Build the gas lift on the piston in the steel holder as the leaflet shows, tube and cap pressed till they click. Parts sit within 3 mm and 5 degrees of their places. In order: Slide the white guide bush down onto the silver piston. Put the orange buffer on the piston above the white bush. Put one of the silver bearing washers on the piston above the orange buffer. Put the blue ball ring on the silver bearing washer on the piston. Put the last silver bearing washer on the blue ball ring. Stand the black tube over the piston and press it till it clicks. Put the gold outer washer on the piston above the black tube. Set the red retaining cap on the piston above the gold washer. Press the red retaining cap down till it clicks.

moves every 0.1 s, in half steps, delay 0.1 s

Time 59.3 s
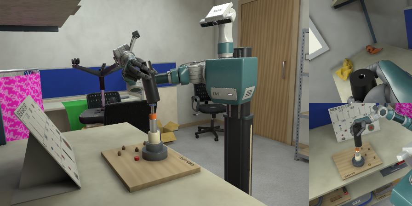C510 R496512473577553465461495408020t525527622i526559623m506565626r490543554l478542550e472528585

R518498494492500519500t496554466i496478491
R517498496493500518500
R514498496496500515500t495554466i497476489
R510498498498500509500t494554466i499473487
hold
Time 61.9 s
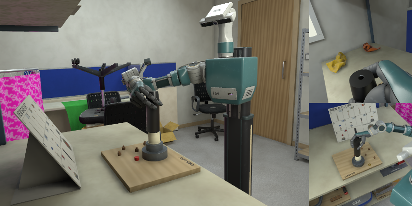C510 R499539471568563461463483409022t521525622i526559623m507565626r490544555l478542550e474537591

R502500501505500494500
R501506498
R503510500
R504514501m497468477
R504518501502500501500
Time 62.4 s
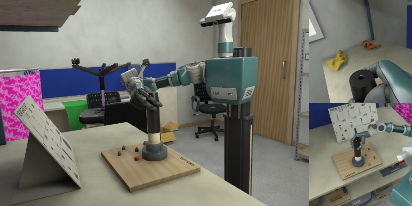C510 R499540471570562463463487408022t521525622i526559623m507565626r490544555l478542550e474538591

R504522501
R503520500
R503518500
R504514501
R504512501
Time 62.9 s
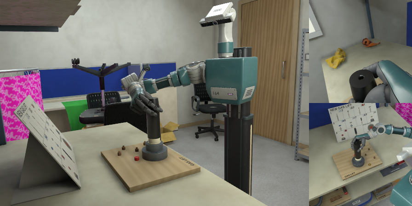C510 R499546471569562463463487408022t521525622i526559623m507565626r490544555l478542550e475540592

R503510500
R503506500
hold
hold
R504504501
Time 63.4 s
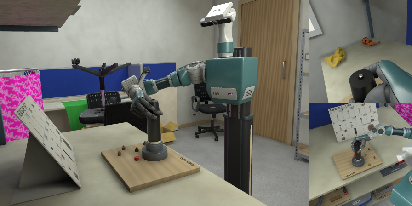C510 R499548471569562463463487408022t521525622i526559623m507565626r490544555l478542550e475541592

R504512501
R503514500
R503514500
R504520501
R504524501
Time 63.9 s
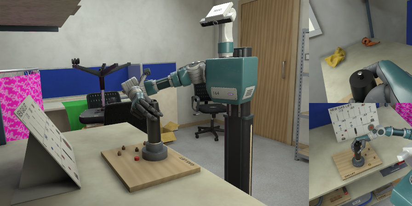C510 R499550471569562463463486408022t521526622i526559623m507565626r490544555l478542550e476542592

hold
R503524500t504557464i493476488m497470481
hold
R506524499
hold
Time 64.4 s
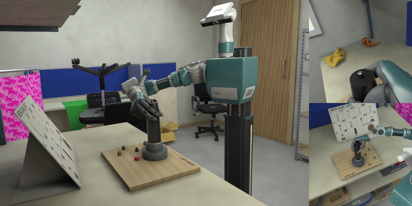C510 R499550471568563462463485408020t524527622i525559623m507565626r490543554l478542550e476542592

R506526502
R506530502
R506532502
R506536502
R506538502
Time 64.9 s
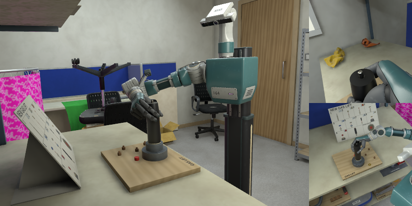C510 R499550471568563462463484408020t525527622i524559623m507565626r490543554l478542550e476542592

R506542502
R507544501
R506546502
hold
hold
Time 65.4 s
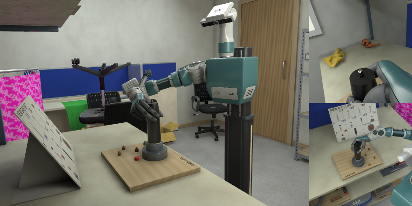C510 R499551471567563461464483408019t527528621i524559623m508565626r490543554l478542550e476543592

R506536502
R506526502
R507514501
R506506502
R506498502e497490500
R506490502
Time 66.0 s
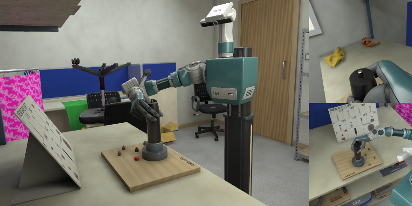C510 R499551471568563462463485408019t526528621i524559623m508565626r490543554l478542550e476543592

hold
hold
hold
hold
R506496502
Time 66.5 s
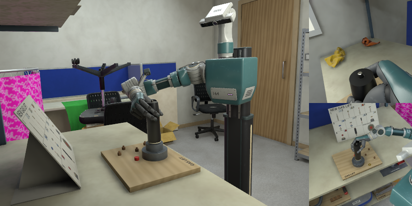C510 R499550471569562463463486408020t526528621i524559623m508565626r490544555l478542550e475541592

hold
R506498502t499537484i497485494m498480490r500500501
R504500501t499507499i499497500m500496499
R506502499t500499500i500501500m500501500
Rt500499500
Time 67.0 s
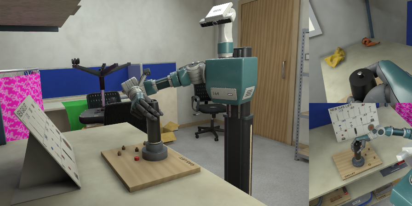C510 R499550471569562463463486408022t526527622i525560623m508566626r490544555l478542550e475541592

R503500500501500498500t500499499i499500499m499501499
R500498500t500499499i500501499m500501499
Rt497494501i500509501m500510499r500498502l500499502
R500500500t492486502i500519502m499516499r500499503l500499503
Rt491481503i499523502m499518500r500498507l501498506
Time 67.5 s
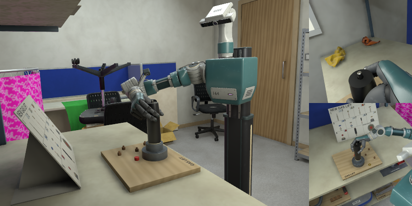C510 R499550471570562463463487408030t525522622i525564623m508570626r490543556l478542551e475541592

R502500501t493484502i499519501m499514500r500499504l501499503
R499500502t497492500r500497504
R492500506t498498500r500498503l500500502
R482498509r500499503
R470496514
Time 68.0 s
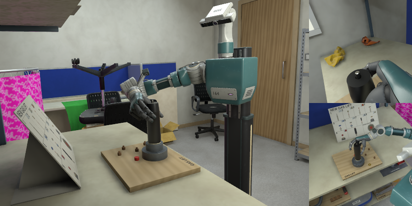C510 R498550472570562463463487408072t516503624i524590625m507590625r490539563l478540556e476541593

R463494516r500501502l501500502
R459492518
R460490516
R470490514l500499501
R482494509
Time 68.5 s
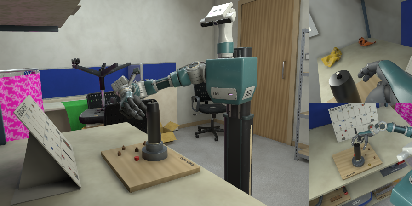C510 R487548476570562463463487408072t515503625i524590625m507591625r490540566l479540559e476541595

Rl500500501
hold
hold
Ri500501500
R503498500t500497500i498504500m499489497
Rt500492500i495509500m498472487
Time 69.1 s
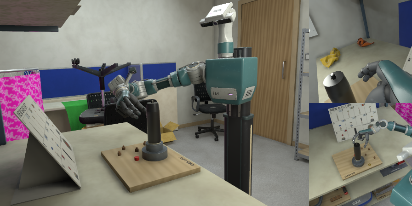C510 R485548477570562463463487408072t515503625i524590625m507590625r490540566l478539560e476541596

Rt500488499i493513499m499457465
Rt500488498i493511498m500468459
Rm501483465
hold
hold
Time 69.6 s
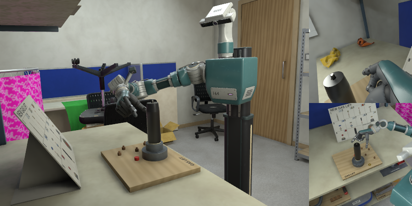C510 R484548477570562463463487408071t515489623i515604624m506544579r490540566l478539560e476541596

Rm500500498
Rt500502501i500499500
R511508506505504504500t500512502i500494501
R520520517509510508500t500516501i500489501
R529534527518520515500t500514499i500491500
R537544533528528523500t500509493
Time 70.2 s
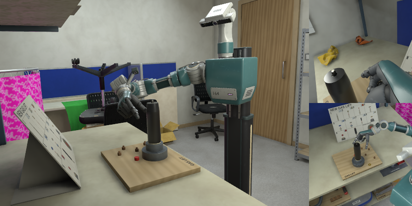C510 R486550478567565463460489409057t515498625i515596627m506544575r490540566l478539560e476540598

R541544532534534528500t500510487i500493491
R538546529537536531500t501510484i500490485
R535546527537538531500t501509488i501490483
R532544524537540531500t501511494i501491490
R533546522537540531500t501510498i502490496
